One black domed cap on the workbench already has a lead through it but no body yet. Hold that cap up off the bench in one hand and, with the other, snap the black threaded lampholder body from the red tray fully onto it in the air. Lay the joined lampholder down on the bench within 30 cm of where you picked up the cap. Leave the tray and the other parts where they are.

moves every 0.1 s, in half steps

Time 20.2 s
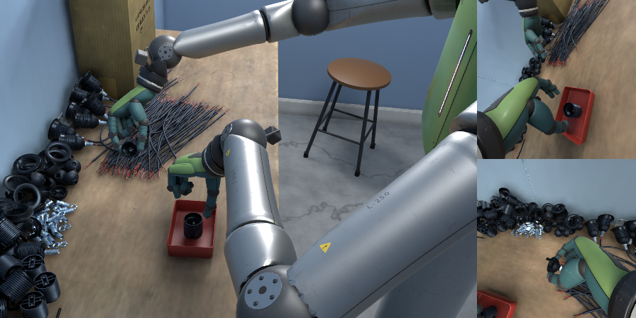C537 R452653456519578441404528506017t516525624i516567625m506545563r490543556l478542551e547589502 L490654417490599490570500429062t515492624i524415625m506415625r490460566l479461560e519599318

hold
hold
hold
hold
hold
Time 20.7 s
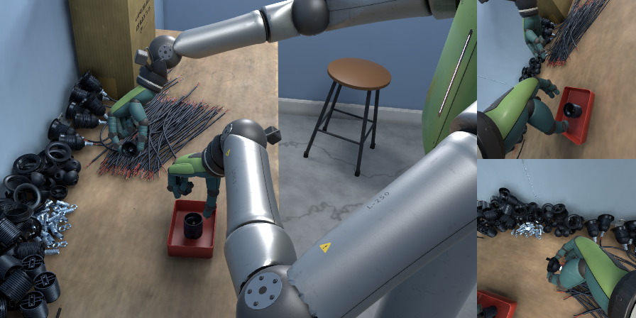C537 R452653456519578441404528506017t516525624i516567625m506545563r490543556l478542551e547589502 L490654417490599490570500429062t515492624i524415625m506415625r491460566l479461560e519599318

hold
hold
hold
hold
hold
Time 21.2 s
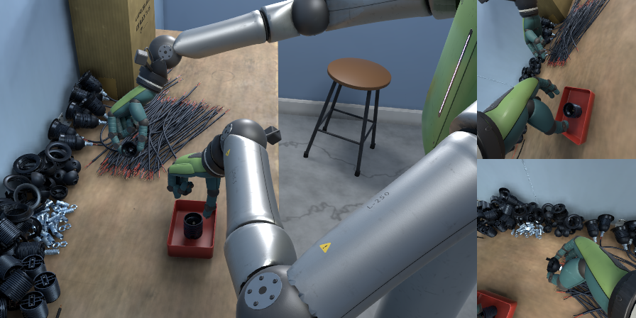C537 R452653456519578441404528506017t516525624i516567625m506545563r490543556l478542551e547589502 L490654417490599490570500429062t515492624i524415625m506415625r490460566l479461560e519599318

hold
hold
L498514500t500497500i500502500m500502500
L498530498t500495500i500505500m500505500
L498542498t500495500i500505500
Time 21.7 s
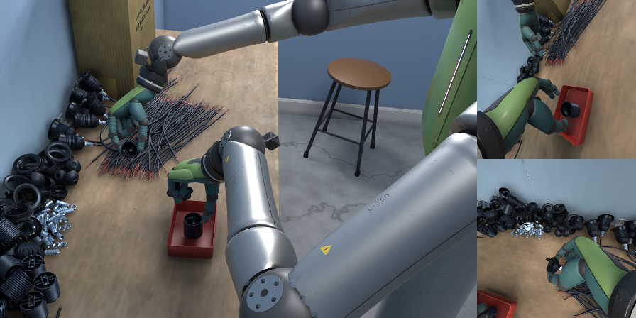C537 R452653456519578441404528506017t516525624i516567625m506545563r490543556l478542551e547589502 L490658416490599490570500429055t515488624i524418625m506418625r491460566l479461560e520600319

L498546498t500499500i500501500m500501500l500500499
L498542500t500490499i500505500m500505499r500500499l500500498
L500534500t500499500i500502500m500502500r500500501l500500499
L500524500t500493500i500504500m500504500r499500500
L500516500t500503500i500499500m500499500r500500501l500500501
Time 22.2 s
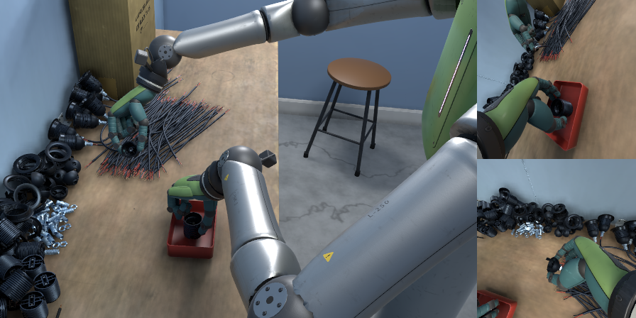C537 R452653456519578441404528506017t516525624i516567625m506545563r490543556l478542551e547589502 L490668416490599490570500429044t515482624i524422625m506423625r490460566l479461559e522604320

Li500499500
L500502500
hold
Lt500495500i500505500m500504500
hold
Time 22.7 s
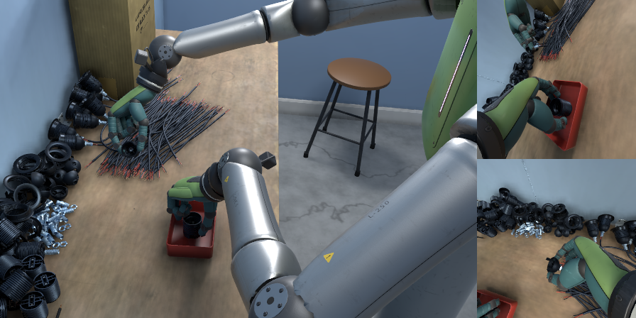C537 R452653456519578441404528506017t516525624i516567625m506545563r490543556l478542551e547589502 L490668416490599491570500429044t515483624i524424625m506424625r491460566l478461560e523604320

Li500505500m500504500
Lt500496500i500505500m500504500
Li500505500m500504500
Lt500497500i500505500m500504500
Lt500501500i499500500m500504500
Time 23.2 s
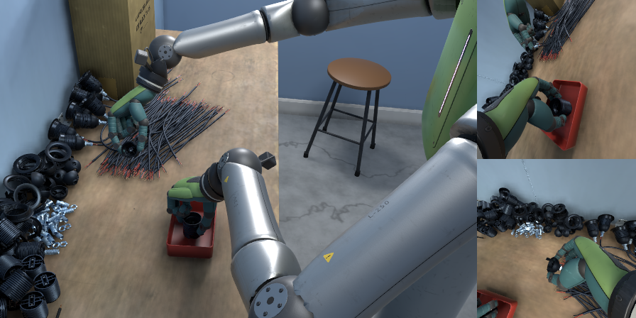C537 R452653456519578441404528506017t516525624i516567625m506545563r490543556l478542551e547589502 L490668416490599490570500429035t515480624i524430626m506430625r491460566l478461560e523604320

Li500499500m500504501
Lt500498500i500502500m500499500
Lt501481496i499510498m500506498r500500498l501500499
Rt502527491i504472489 Lt503468491i498517496m500512495r500500497l501500497
Lt503468490i498517495m500514495
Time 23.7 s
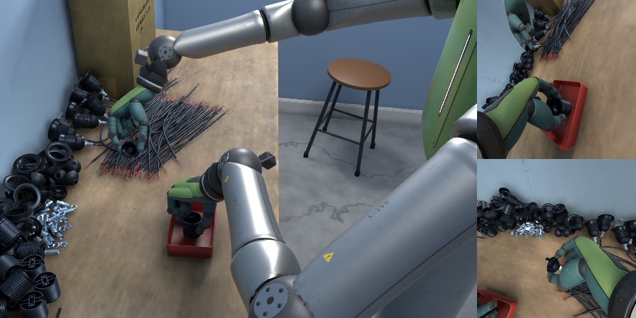C537 R452653456519578441404528506017t515525624i520567626m506545563r490543556l478542551e547589502 L490668416490599491570500429031t515477624i524430626m506431625r491460564l479461558e523604320

Lt503469490i498519495m500515495r500500497l501500497
Lt503468489i498519494m499515494r500500497
Rt506527492 Lt504467489m499515494l500500498
Rt508527492 Lt504466488i497519494r499500497l500500498
Lt505465487m500515494l500500498
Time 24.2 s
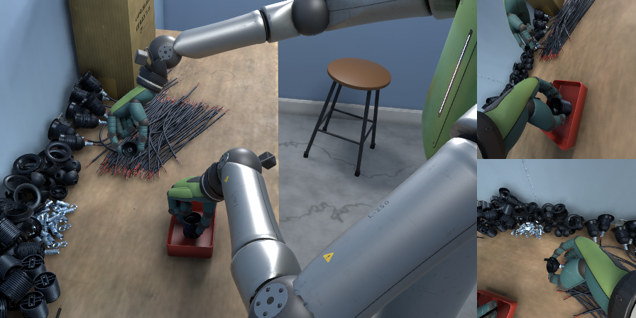C537 R452653456519578441404528506016t513525624i523567626m506545563r490543556l478542551e547589502 L490668416490599491570500429030t514477624i524431626m506432625r490460560l479461554e523604320

Rt509527491 Li497520494m500516494r500499497l500499498
Lt505464486m500516493l500499498
Lt505463486i497521493m500517493r500499498
Lt505463485r499499499l500499499
Lt505462485i496522493l500499499
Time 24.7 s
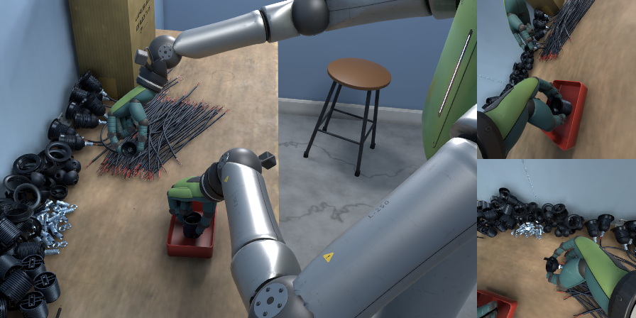C537 R452653456519578441404528506017t517524624i523567626m506545563r490543556l478542551e547589502 L490668416490599491570500429030t514477624i525431626m507432625r490459557l479459552e523604320

Rt506528490i497472488 Lt506461484m499518492r500499499
Li497523492r500498499l500499499
Rt506528490i500473489 Lt506460483m499519492
Rt501527491i504475491 Li497524492
Lt506459482i496524491
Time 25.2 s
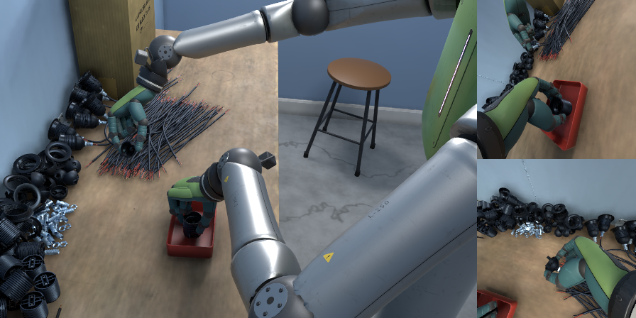C537 R452653456519578441404528506016t524525624i515567625m506545563r490543556l478542551e547589502 L490668416490599491570500429030t515477624i525431626m506432625r490457556l478458551e523604320

Rt497527491 Lt506458481m499520491
Li496525491
Rt496526491i505474490
hold
hold
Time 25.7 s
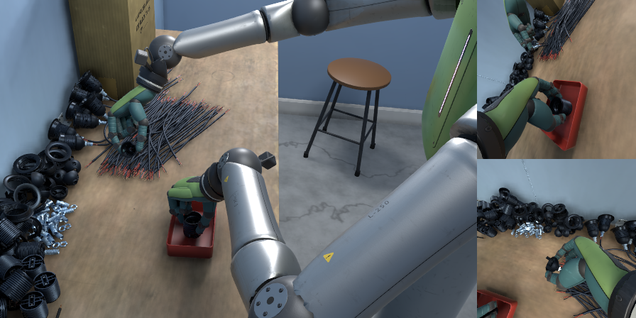C537 R452653456519578441404528506016t520525624i517567625m506545563r490543556l478542551e547589502 L490668416490599491570500429030t515476624i526431626m507432625r490457556l478458551e523604320

hold
hold
hold
hold
Rt499527491
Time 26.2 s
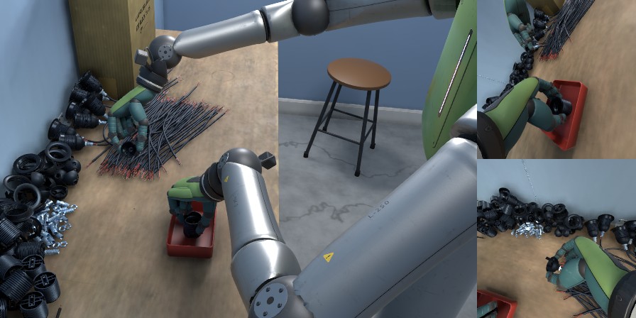C537 R452653456519578441404528506016t519525624i517567625m506545563r490543556l478542551e547589502 L490668416490599491570500429030t515476624i526431626m507432625r490457556l478458551e523604320

hold
L498492500
L496476501e489484498
Rt504527491i502473489 L488454502
L474438504502502502500
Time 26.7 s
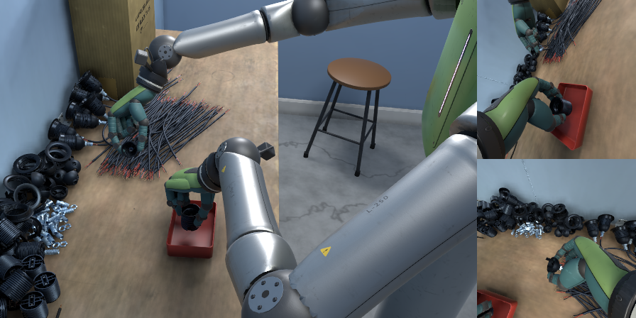C537 R452653456519578441404528506016t516525624i515567625m506545563r490543556l478542551e547589502 L488661417490599491570500429030t515476624i526431626m507432625r490457556l478458551e521602319

L461434508509506505500t507458481i495525491
L455442509521514507500
L455452507528518508500
L456462505530518509500
Rt501527491i505473490 L457470507532520509500
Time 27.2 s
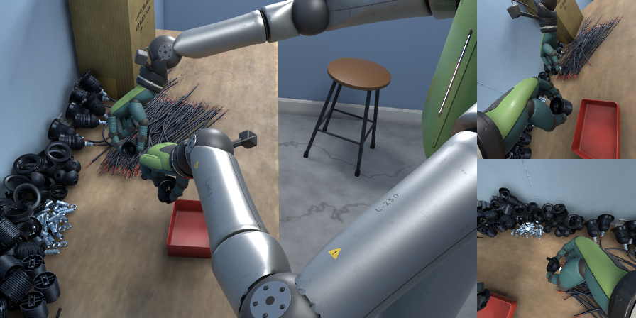C537 R452653456519578441404528506016t517525624i515567625m506545563r490543556l478542551e547589502 L476648420484598514559521422030t517477624i525431626m507433625r490457556l478458551e520595313

L459476509532520509500
L461478508532518511500
L461482510532520511500
L463484510532520509500
L461484512532518509500
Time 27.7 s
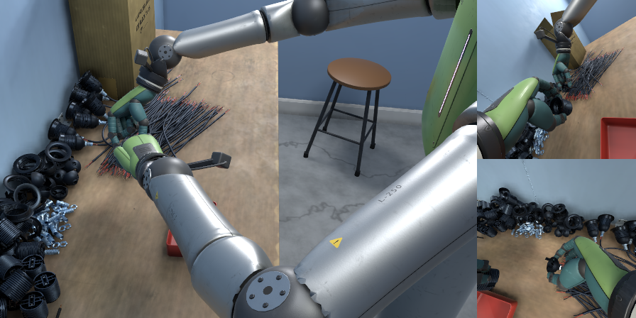C537 R452653456519578441404528506016t516525624i518567625m506545563r490543556l478542551e547589502 L465642424481587545542549423030t517477624i525431626m507433625r490457556l478458551e518588310

L461488512532518511500
L461490512532520511500e460452539
L464492514530520509500e471482545
L468496517530520509500e478506552
L471500521530518509500e483522559
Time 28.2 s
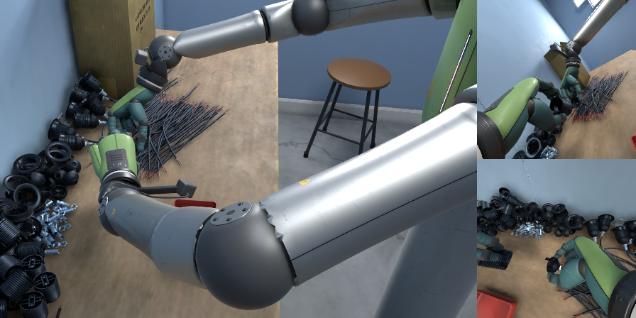C537 R452653456519578441404528506016t516525624i518567625m506545563r490543556l478542551e547589502 L455640429484569571523573435030t517477624i525431626m507433625r490457556l478458551e509580321

L475504522528518508500
L481508523523514506500
L488512524515510506500
L495510519509504503500
L498504511
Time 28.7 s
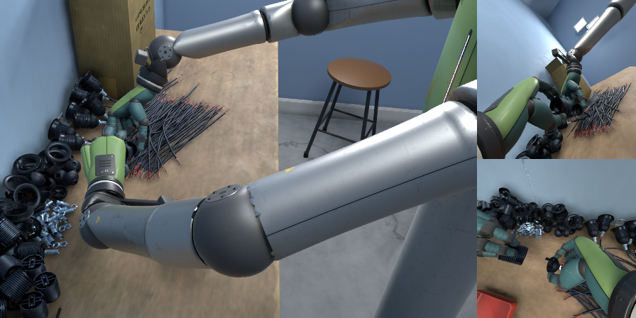C537 R452653456519578441404528506016t516525624i518567625m506545563r490543556l478542551e547589502 L452642435489556582514583445030t517477624i525431626m507433625r490457556l478458551e507587335

hold
Rt504527491
hold
L501502506496498501500
L501506520490494502500
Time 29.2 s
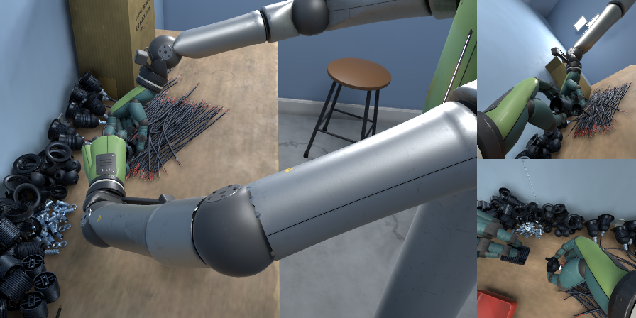C537 R452653456519578441404528506016t516525624i518567625m506545563r490543556l478542551e547589502 L452642436487558581515581444030t517477624i525431626m507433625r490457556l478458551e507587335

L503506532484488503500
L506508536480484503500
L505510532480486501500
L504512528486490500500
L501508520492494501500
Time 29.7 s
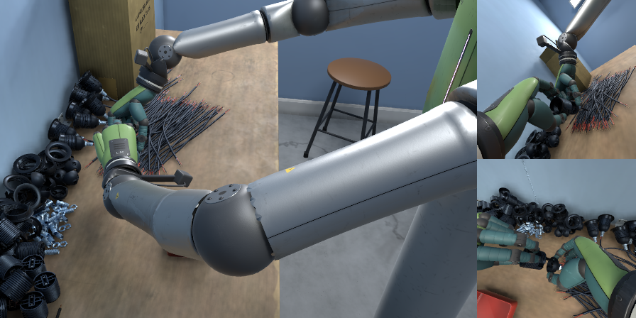C537 R452653456519578441404528506016t517525624i518567625m506545563r490543556l478542551e547589502 L452645444478569569520572434030t517477624i525431626m507433625r490457556l478458551e507587335

Lt504458481m499519492
L500500500498498500500
hold
hold
Rt505527491
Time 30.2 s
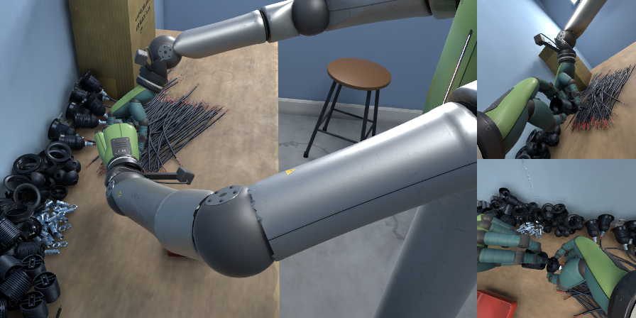C537 R452653456519578441404528506016t517525624i518567625m506545563r490543556l478542551e547589502 L452645444477570568521572433030t516477624i525431626m507432625r490457556l478458551e507588335

hold
hold
hold
hold
hold
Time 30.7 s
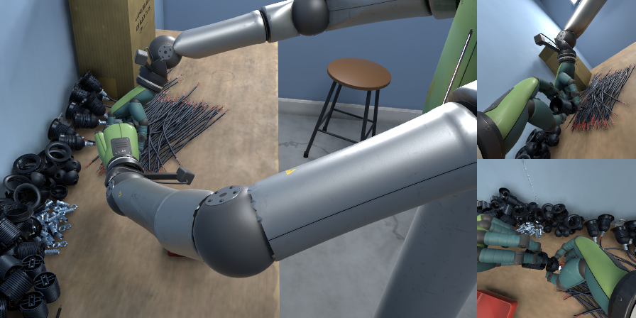C537 R452653456519578441404528506017t519525624i518567625m506545563r490543556l478542551e547589502 L452645444477570568521572433030t516477624i525431626m507432625r490457556l478458551e507588335

Rt501527491
hold
hold
hold
hold
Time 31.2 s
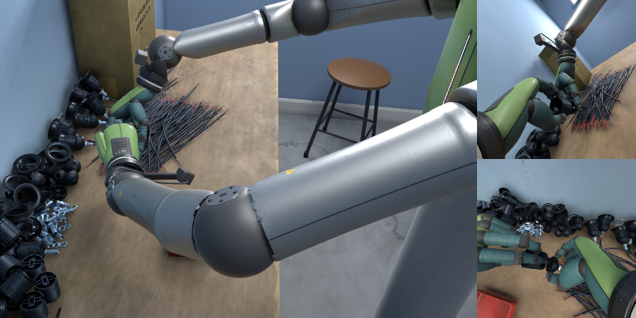C537 R452653456519578441404528506017t518525624i518567625m506545563r490543556l478542551e547589502 L452645444477570568521572433030t516477624i525431626m507432625r490457556l478458551e507588335

hold
hold
hold
hold
hold
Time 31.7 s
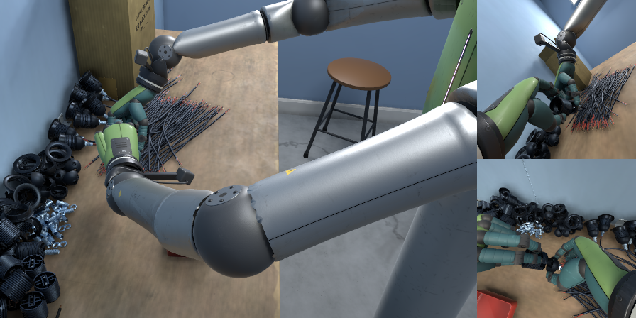C537 R452653456519578441404528506017t518525624i518567625m506545563r490543556l478542551e547589502 L452645444477570568521572433030t516477624i525431626m507432625r490457556l478458551e507588335

L501502504497510509500
L501504508496516515500
L499506508498512512500
L501506506
L503502504
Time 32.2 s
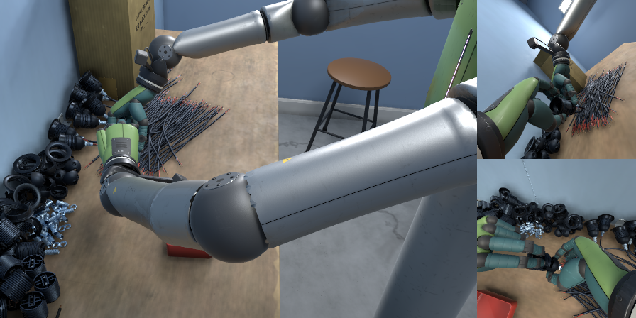C537 R452653456519578441404528506017t518525624i518567625m506545563r490543556l478542551e547589502 L453646446477569569509572431030t516477624i525431626m507432625r490457556l478458551e506586339

L503498504
L505496503
L503496504502502498500
L500502502509506494500
L496506501517512491500
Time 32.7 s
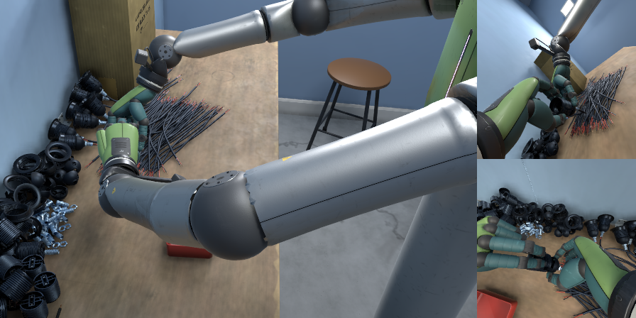C537 R452653456519578441404528506016t517525624i518567625m506545563r490543556l478542551e547589502 L453646446481566572510575434030t515477624i525431626m507432625r490457556l478458551e506587340

L494510499521514491500
L494510499521514491500
L496506499513510494500
hold
hold
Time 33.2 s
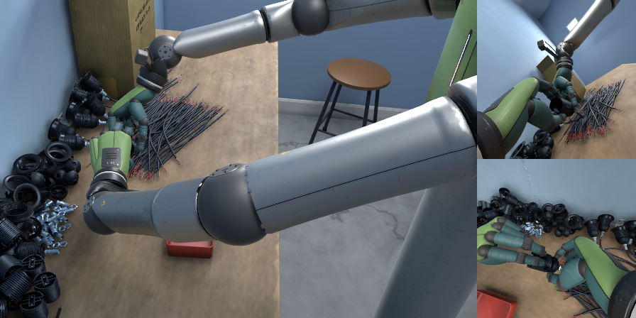C537 R452653456519578441404528506016t517525624i518567625m506545563r490543556l478542551e547589502 L452647446491558581508581442030t515477624i525431626m507432625r490457556l478458551e507592350

hold
hold
hold
hold
hold
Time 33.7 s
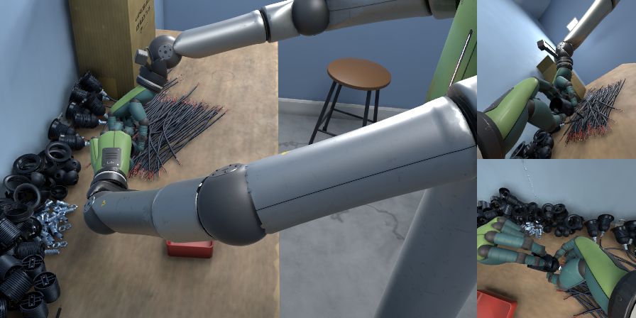C537 R452653456519578441404528506016t517525624i518567625m506545563r490543556l478542551e547589502 L452647446490558581509581442030t515477624i525431626m507432625r490457556l478458551e507592350

hold
hold
hold
hold
hold
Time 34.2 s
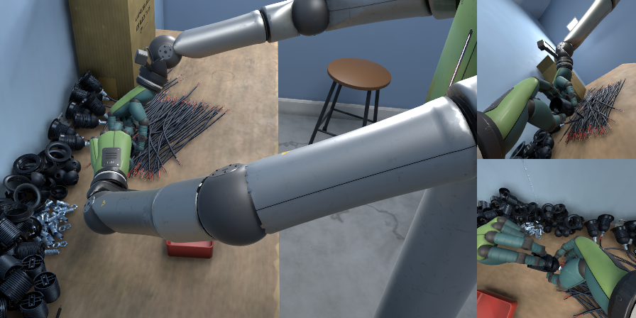C537 R452653456519578441404528506016t517525624i518567625m506545563r490543556l478542551e547589502 L452647446490558581509581442030t515477624i525431626m507432625r490457556l478458551e507592350

hold
hold
Lt507457481i495526490
hold
hold
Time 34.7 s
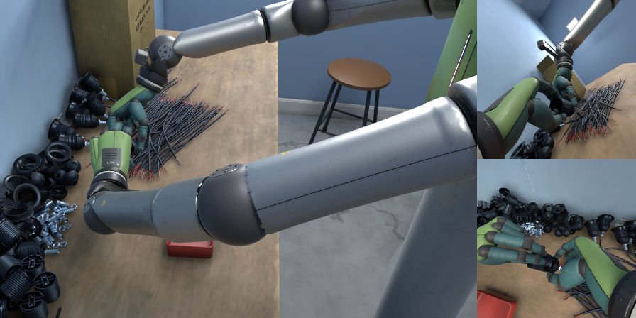C537 R452653456519578441404528506016t517525624i518567625m506545563r490543556l478542551e547589502 L452647446490558581509581442030t517477624i522431626m506433625r490457556l478458551e507592350

hold
hold
hold
hold
Lt504457481i499525491
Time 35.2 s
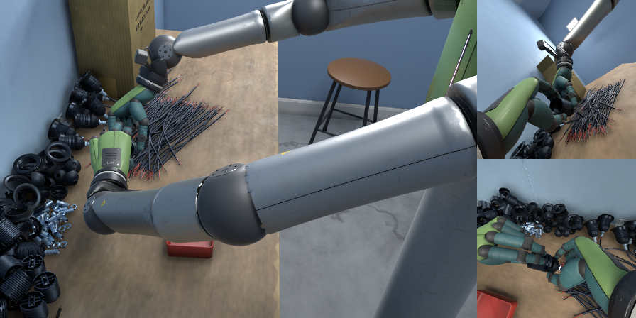C537 R452653456519578441404528506016t517525624i518567625m506545563r490543556l478542551e547589502 L452647446490558581508581442030t517477624i522431626m506433625r490457556l478458551e507592350

Rt504534487i503466485 L500502502
Rt506541481i505460479 L499506506
L500510510
R499498496t505543480i508459479 L502508512
R498494490 L504508512
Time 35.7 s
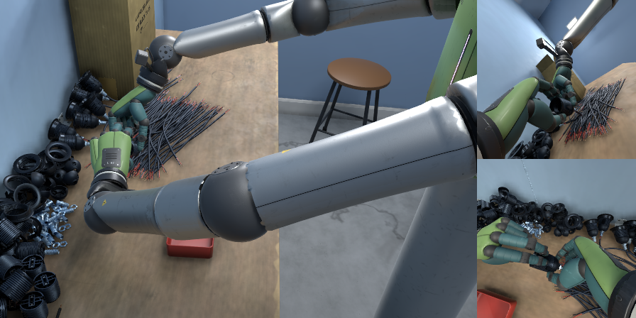C537 R452653456519579441404528506015t517526624i515567625m506545563r490543556l478542551e547589502 L452649448490558581509581442030t516477624i525431626m506433625r490457556l478458551e508593352

R499490484t505541481 L504510514
R498486478 L505514517
R498482474t507539482i509456477 L505514519
R498482472t506538482i509455478 L507516521
R498482472
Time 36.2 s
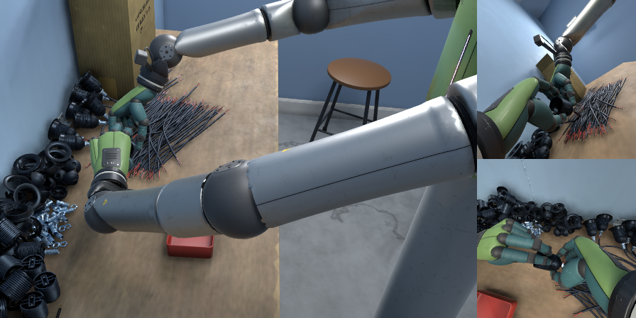C537 R452653456519579442405529508012t510533622i514574626m506545563r490543556l478542551e547588503 L451649449490558581509581442030t517477624i525431625m506433624r490457556l478458551e509594355

hold
hold
R498484474
hold
hold
R498486476 L508512515
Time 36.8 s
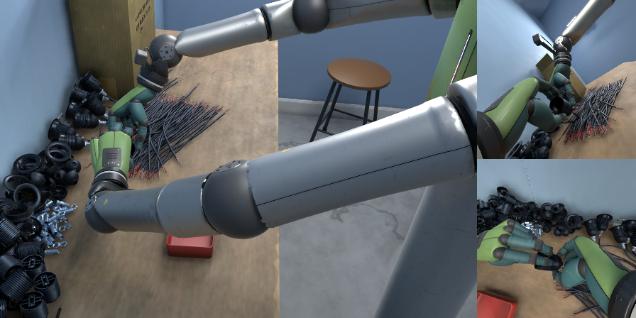C537 R452653456519579442405529508011t508534622i514575626m506545563r490543556l478542551e547588503 L451649449490558581509581442029t517477624i525431626m506433624r490457556l478458551e509594355

R497492484t511530486i509452480 L507506507t503460483i496522493m499517493
R497498492t511528487i509454481 L506500499t502462484i496521493m499516493
R498502500t510528488i508456483 L505496495t502463485
R499504504t508527488i508458484 L503494495t503464486i497520494m500515494
R499504504i507462485 L501496496t504465487m500514494
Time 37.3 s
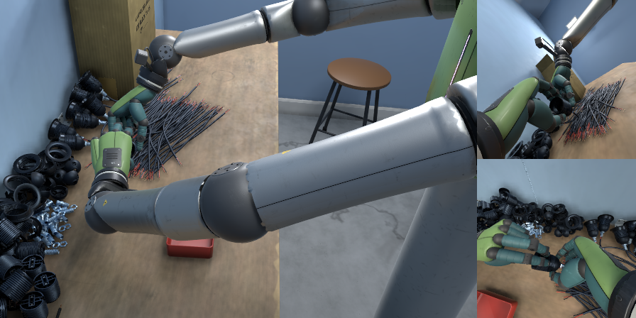C537 R452653456519578441404528506013t513528623i514569625m506545563r490543556l478542551e547589502 L452649448490558581509581442030t515477624i524431626m505433624r490457556l478458551e508593352

Rt504531487i506466486
Rt503532487i506468487
Rt503534486
Ri505469488 Lt504466488i498519494
hold
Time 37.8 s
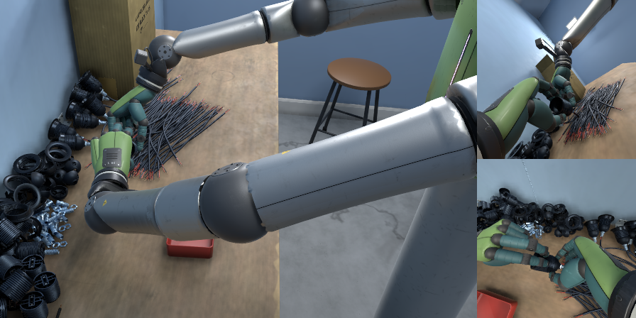C537 R452653456519578441404528506014t512528623i515568625m506545563r490543556l478542551e547589502 L452649448491558581508581442030t515477624i524431626m505433625r490457556l478458551e508593352

hold
Rt503529489i506470489 Lt502479494i498512497m500508497
R500502502t502527490i505473490 L500500500t500496500i499502500m500501500
Rt502525491i505474491 Lt500501500i500499500m500499500
Rt501523492i504475492 L499498496i500499500m500499500
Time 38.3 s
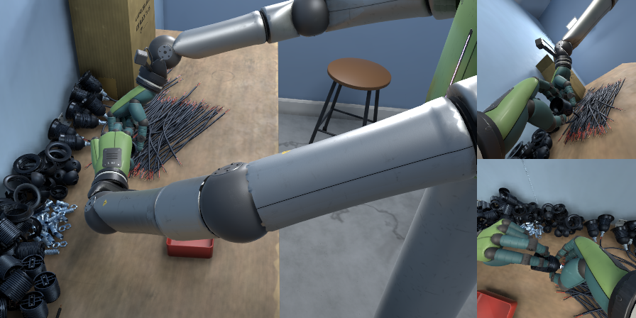C537 R452653456519578441404528506014t511528623i515568626m506545563r490543556l478542551e547589502 L452649448491558581509581442033t516479625i524430626m505432625r490457556l478458551e508593352

Ri503476492 L503488479t500500499i500498500m500498500e491480471
Rt502522493i503477492 L508476462t500501500m500498500
R500498500503500504500i504477493 L521470444502498498500t500506499i499494499m500493500r500501502l500501501
R500498500507502505500e502488514 L536470433503498493500t500504500i499496499m501495500r500500503l500502504
R495498493516504512500t504523492i503478493 L542474436508498489500t500506500i500492499m501490500r500501504l500501503
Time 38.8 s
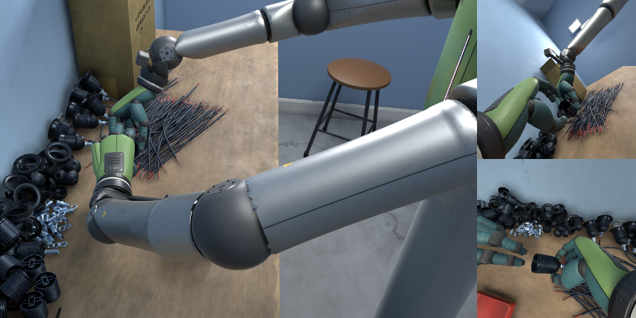C537 R452654456517580443404526508014t508528623i515568626m506545563r490543556l478542551e548588503 L456643436490558581511581443043t516483624i524424625m505426625r490458558l478459552e507586335

R489498484525506518500 L544482446513496482500t500502500i500497500m501494500r500503504l501501505
R486500474528506520500 L543490453515494479500t500506500i500493500m500491500r500502506
R484502466528506520500t506522493 L542492457515494479500t500502500i500498500m500497500l500500503
R481506460530506522500 L540494459515494479500t500506500i500495500m500495500r500499503l500500502
R481508458530506522500 L540492461515494479500t500502500i500498500m500499500r500500502
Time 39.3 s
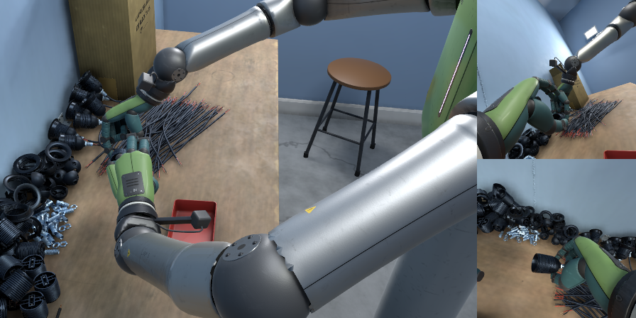C537 R447655450499593465402505517014t509528623i515568626m506545563r490543556l478542551e545583502 L468639424495548587529584455057t515489624i524417625m506417625r490460565l478460558e514587317

R479512457528506522500 L542494461515494477500t500504500i500496500m500497500e527504455
R479518457528508522500 L544496460517494477500i500498500l501500501e527502455
R479524455528508522500 L546494456517492477500t500503500i500497500m500497500
R479530455528506520500 L549492454517492477500i500499500l500501501
R481538460523504517500e488528427 L549490454517494477500t500503500i500498500m500498500
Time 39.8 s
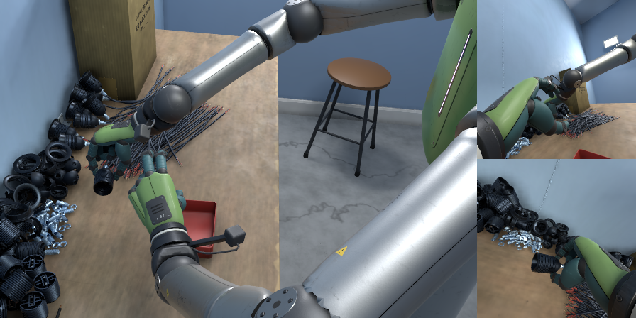C537 R441660439478597490404481520014t509527623i515568626m506545563r490543556l478542551e540589487 L480636412498536593550581470065t515493624i524413625m506413625r490460566l479460559e523589303

R485542472516504514500e493526432 L546492456513494482500
R492540485509502509500 L535492464510496486500i500498500m500498500
R497532492 L524492474507498491500
R500524498t504522493i504479494 L512498488
R500516500 L504500497
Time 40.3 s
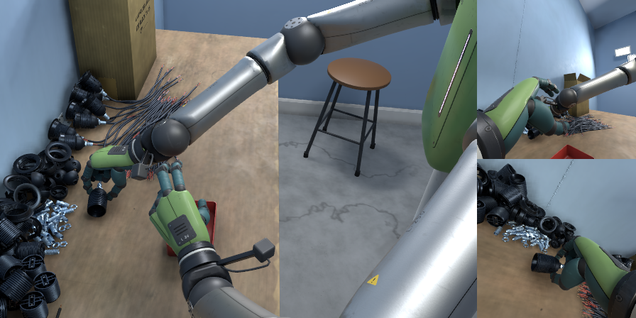C537 R438669434472596498406473520014t509528623i515568626m506545563r490543556l478542551e540594475 L489634404498528596560577479069t515495624i524411625m506411625r490460566l478461560e529587295

R500510502
Rt504524492
R500500500
hold
hold
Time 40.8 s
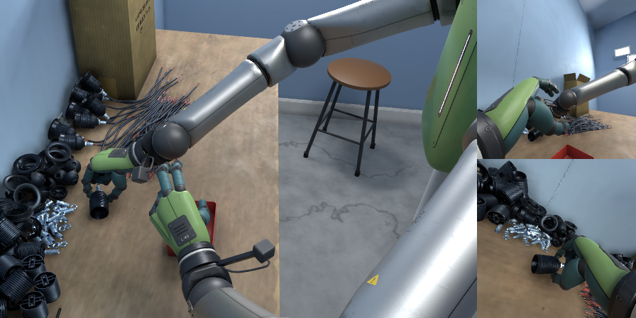C537 R438671435472596498406473520013t507529623i517569626m506545563r490543556l478542551e540595475 L489634404498528596560577478069t515495624i524411625m506411625r490460566l478461560e529587295

Rt507523493
Rt505517495i501484495
Rt502506499i500494499
Rt499500500i500501500
Rt499499500
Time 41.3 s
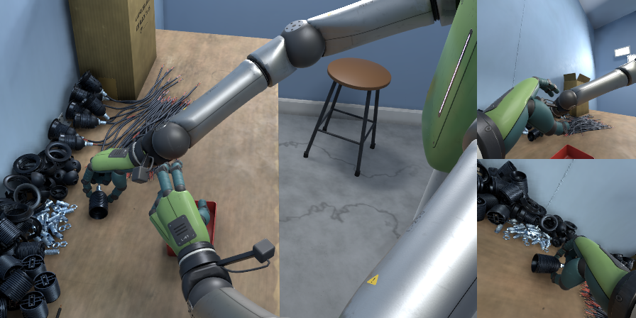C537 R438671435472596498406473520015t508527623i516570626m506545563r490543556l478542551e540595475 L489634404498528596560577478069t515495624i524411625m506411625r490460566l478461560e529587295

Rt499499500i500501500
Rt500498500i501501500
Rt501494500i500505500m500500502r500499501l500499501
Rt504489500i499509499m500499506r500497503
Rt506490501i499507499m500498507r500498506l501498505
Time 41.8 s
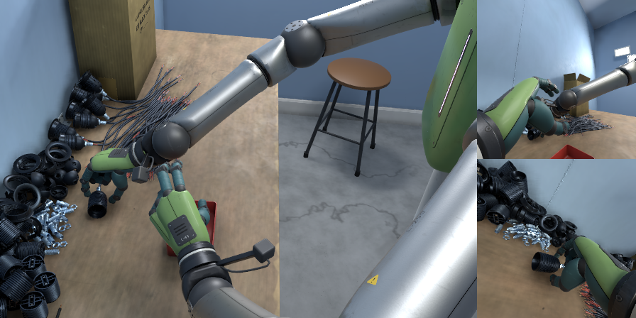C537 R438671435472596498406473520025t509521623i517576626m506544565r490541557l478541552e540595475 L489634404498528596560577478069t515495624i524411625m506411625r490460566l478461560e529587295

Rt505494501i499504499m500499507l501499503
Rt503498501i499501500m500500505r500500503l501499505
Rt502499500i499500500m500501504r500500502l500499504
R502498500t502499500r500500502l500499504
R504486499t502499500r500500502l500500502
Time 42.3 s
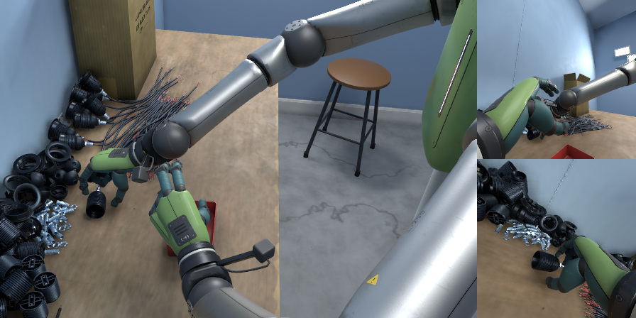C537 R439670435472596498406473520032t514514624i515580625m506544574r490540563l478539558e540595475 L489634404498528596560577478069t515495624i524411625m506411625r490460566l478461560e529587295

R508470501t501498500i500501500r500500502
R519452503r500500502
R531442503t500497500i500503500e499468559
R543434505t500495500i500506500
R554434506t500498500i500502500
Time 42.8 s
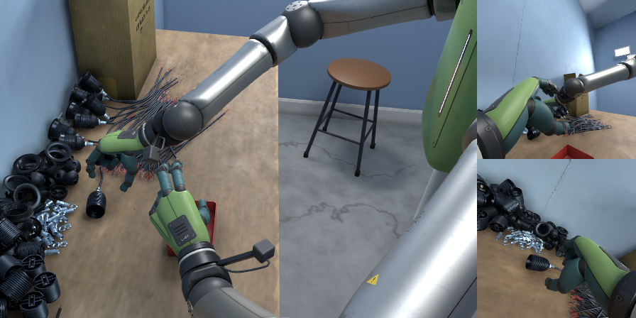C537 R445657435472596498406472520038t515511624i515583625m506544574r490540566l478539559e541589489 L489634404498528596560577478069t515495624i524411625m506411625r490460566l478461560e529587295

R554440508t500494500i500506500
R550446506t500498500i500502500
R539458504t500493500i500507500e508474535
R525470504
R512484502
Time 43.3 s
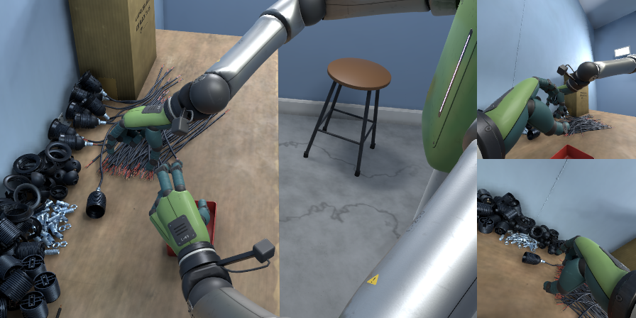C537 R457644437472596498406473520049t515504624i515591625m506544574r490540566l478539559e544582501 L489634404498528596560577478069t515495624i524411625m506411625r490460566l478461560e529587295

hold
R500498498
hold
hold
hold
